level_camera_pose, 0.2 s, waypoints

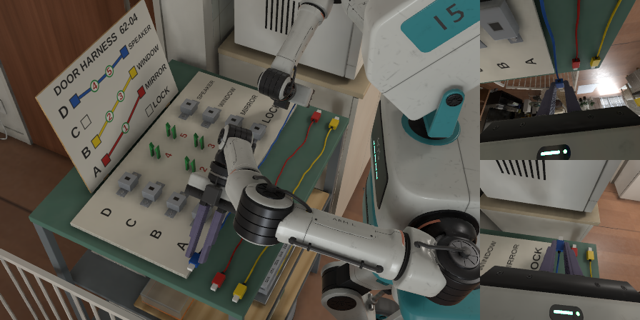R 157 1069 1167, 31 72 62, 89 1 -45, 19. L -93 1070 671, -32 72 -62, 89 1 -45, 20. Base. Camera 1144, 0 75 66, 100 0 0
R539767542531572562589501455019 L477768418468572438589501455020 B500500500

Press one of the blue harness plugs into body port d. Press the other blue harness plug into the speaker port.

R532760546530573562589501455000 L469760422465573441589505454000
